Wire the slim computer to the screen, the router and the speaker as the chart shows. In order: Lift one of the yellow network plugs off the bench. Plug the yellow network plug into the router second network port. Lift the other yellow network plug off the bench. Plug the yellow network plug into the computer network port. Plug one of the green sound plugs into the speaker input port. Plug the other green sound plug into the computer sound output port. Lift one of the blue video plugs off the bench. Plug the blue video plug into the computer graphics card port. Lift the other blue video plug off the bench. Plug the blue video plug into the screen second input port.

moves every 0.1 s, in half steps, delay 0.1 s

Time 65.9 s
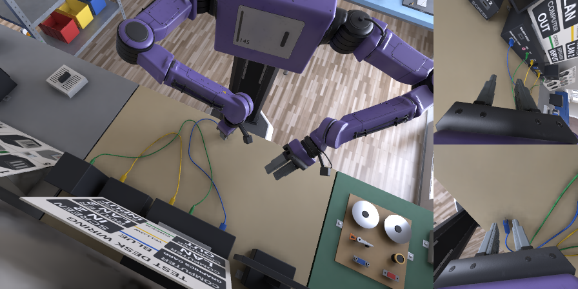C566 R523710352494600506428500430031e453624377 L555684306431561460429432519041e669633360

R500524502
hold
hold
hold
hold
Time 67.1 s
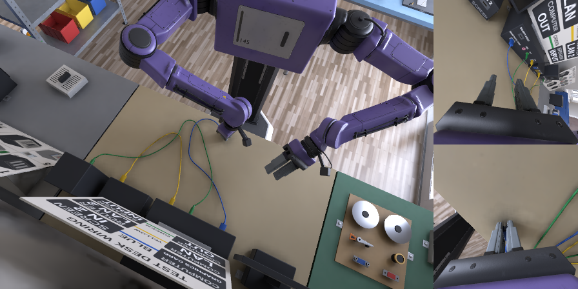C566 R523715352494600506429500430011e454626376 L555684306431561460429432519041e669633360

R510430474504516489500 L496504499
R521430449510534478500 L496506499
R534446419516554465500 L496508499
R543462397519566456500 L495510497
R548476382520574450500 L493510497
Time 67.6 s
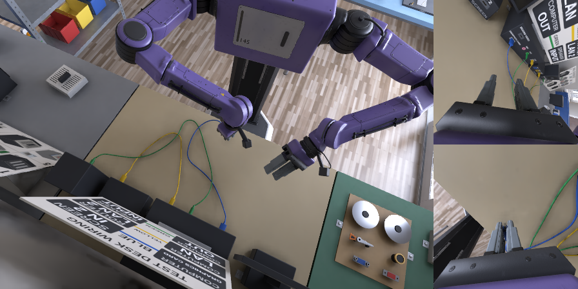C566 R525704347503599510421508439011e452624377 L555684306431561460429432520041e668634359

R549480376521578447500 L493508497
R550482371521580447500 L494508499
R550482369521582446500 L494508499
R550482367521582446500 L496508499
R550482367521582446500 L495508497
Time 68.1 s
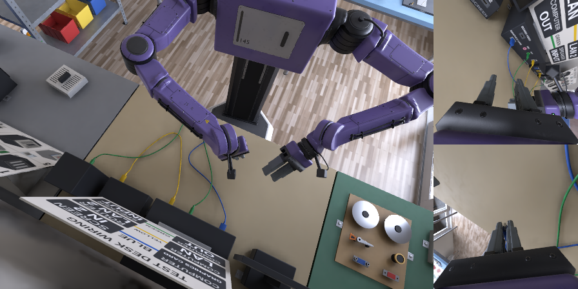C566 R536700322544589512411545490011e455639376 L553686305431561460429432520041e667635358

R546482370521580449500 L495508497
R541482377520574452500 L493508497
R534486394517564458500 L495508497
R528488416512552467500 L493510497e493514495
R518492444508534478500 L482518491e483520485
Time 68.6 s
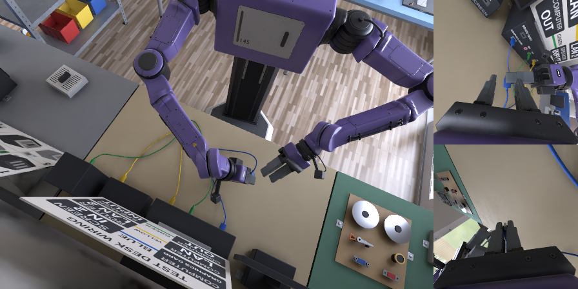C566 R543696302569572497432566532011e462647375 L553687305431561461429432519041e666635357

R511496470 L469528483e471526473
L460534479e463522464
L459534477e461526466
L466530482e469520473
L475522486e474518480
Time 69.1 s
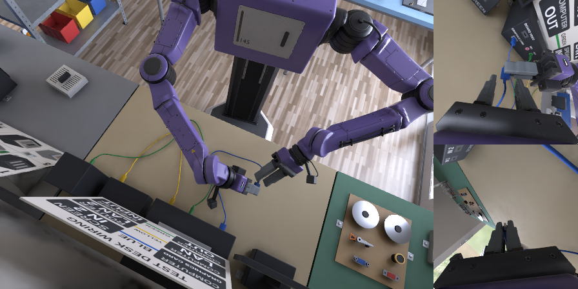C566 R545696295575566489444571544011e465650374 L548692302431561461429432520041e662639352

Le486508488
hold
hold
hold
L498500500498500500460
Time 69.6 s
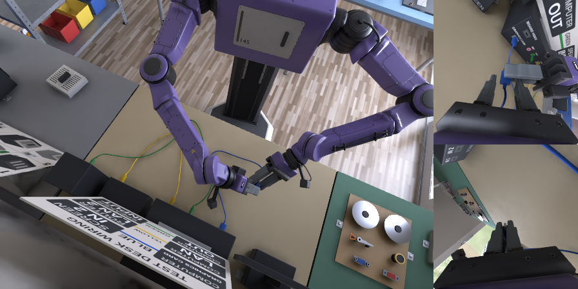C566 R545696295575566489444571544011e465650374 L544695300431561461429432519041e659641350

hold
hold
L498498500500500500500
hold
hold
hold
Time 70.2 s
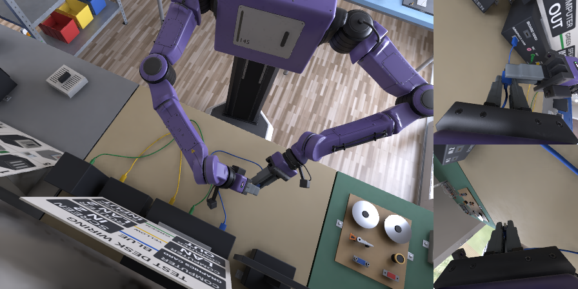C566 R545695295575566489444571544011e465650374 L545695300431561460429432519020e659641350

hold
R502500500500500500525
hold
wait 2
R486488502
R461466507
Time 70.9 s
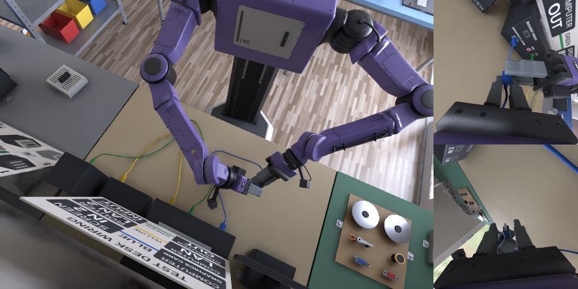C566 R545696294575566489444571544036e465650374 L544695300431561460429432520020e659641350

R443450522492500503500 L506494487493500493500
R437448546479498510500 L517486458481504485500
R444456565466496516500e395484563 L530484419466506467500
R454468575457496522500 L548490380451508452500
R458476574454494525500 L559510353442508437500
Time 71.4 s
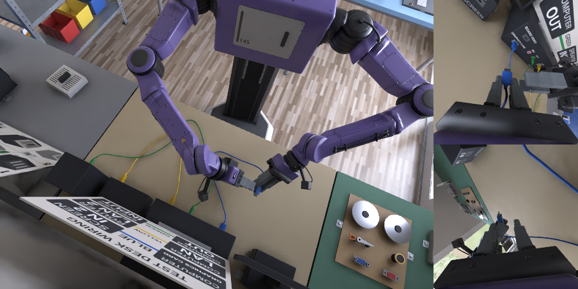C566 R537689299572567484442572538036e453647379 L546694295434562457426438525020e658640349

R453482565454494526500 L568540344438504428500
R445484555454492528500 L563560351444500427500
R432486542455492530500 L550570367452498435500
R424486532457492532500 L529562389465496451500
R420488520461492531500 L507548413
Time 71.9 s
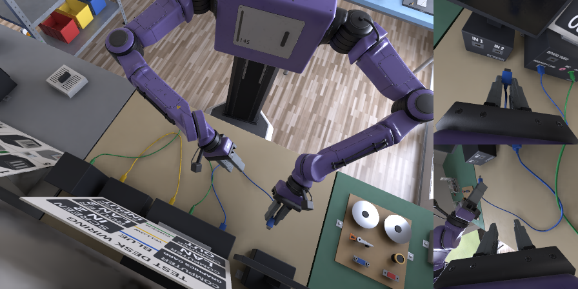C566 R526684311560571464427567512036e435642395 L557702267462565434410489542020e646638341

R423490512466492528500 L493532436
R434492504472494523500 L488520453
R449496501481496518500 L488514470
R469496499488498510500
R486498500
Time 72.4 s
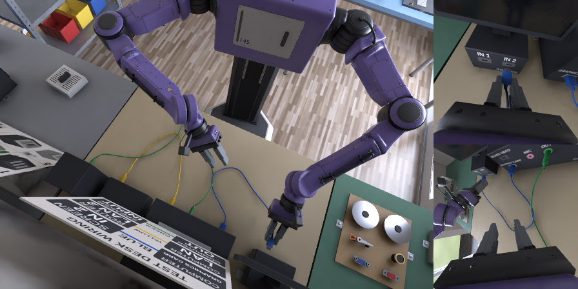C566 R514683313551572452417556497036e430638402 L557707256469564430409500541020e639640337

hold
hold
hold
L498500498
L495502495
L492502487
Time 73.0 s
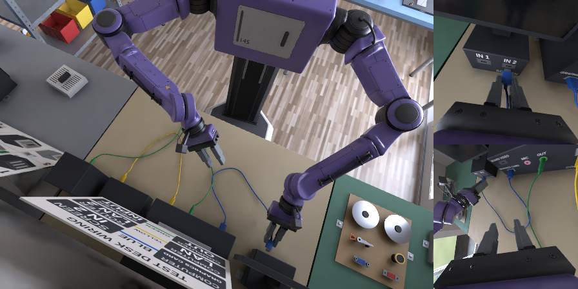C566 R512683313549572450416554495036e429638403 L556708255469564430409500541020e638641337

L489502482
L488500476
L485498472
L487498470
L486498466
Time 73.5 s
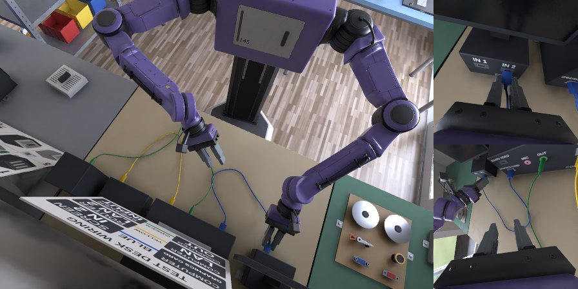C566 R512683313549571450416554495036e429638403 L555708252469564430409500541020e635641336

L484500468
hold
hold
L490500475
hold
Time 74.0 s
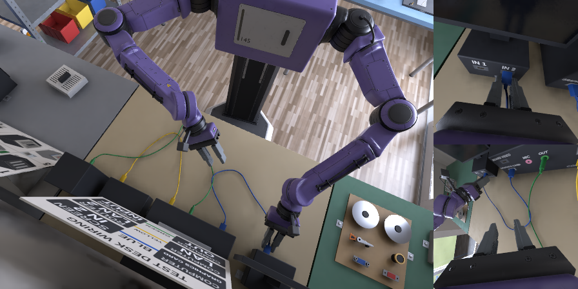C566 R513682314549571450416554495036e429638403 L554708251469565431409500541020e633641335

hold
L494500487
L497500496
L500500502
L499500504
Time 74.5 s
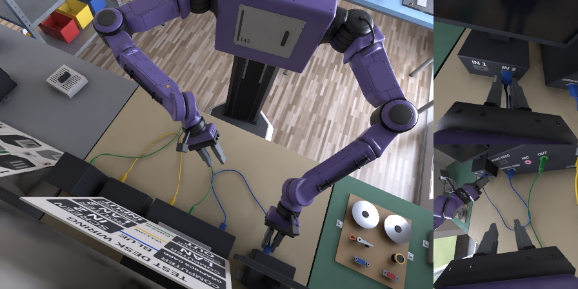C566 R512683313549572450416554495036e429638403 L554708251469565430409500541020e633641335

L501500504
hold
R500500500
L501500504
hold
hold
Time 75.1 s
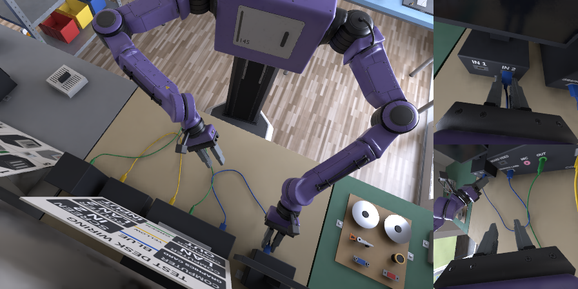C566 R512683313549572450416554496036e429638403 L554708251469564430409500541020e635641336

L500498502
hold
hold
hold
L500498502
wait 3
L500498502500500500521
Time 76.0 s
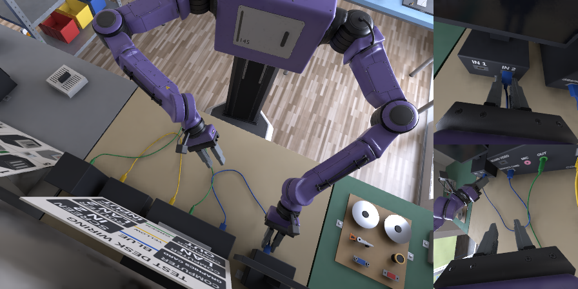C566 R512683313549572450416554495036e429638403 L554708251469564430409500541020e634641336

hold
hold
hold
L502498502
L506478511
L513454528
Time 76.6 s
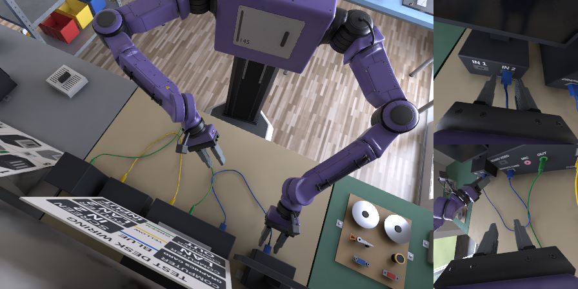C566 R512683313549572450416554495036e429638403 L554707252469564430409500541041e635640336

L523430551
L533414571
L543412592
L546416601
L541430596
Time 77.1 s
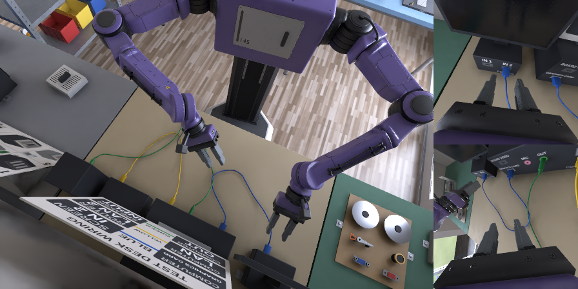C566 R512683313549571450416555495036e429638403 L559695262469564430409500541041e644634339

L534446579
L521466551500500500500
R500500500
L504494511
hold
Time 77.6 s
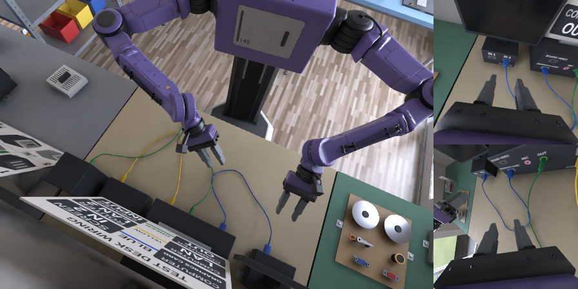C566 R512683313549572450416555495036e429638403 L565686274468564430409500541041e656630346

hold
hold
hold
hold
hold
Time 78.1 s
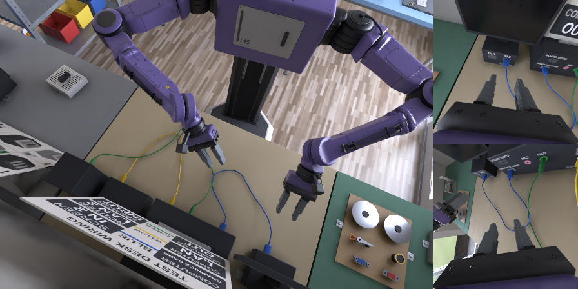C566 R512683313549572450416554495036e429638403 L565686274468564430409500541041e656630346

hold
L500500500
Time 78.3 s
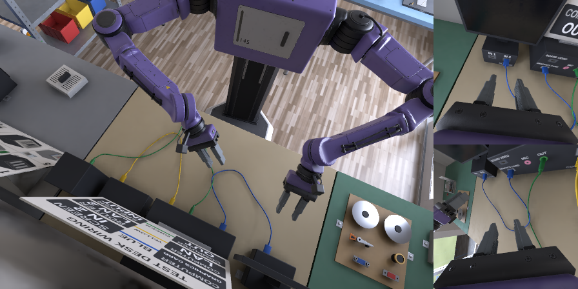C566 R512683313549572450416554495036e429638403 L565686274468564430409500541041e656630346

done
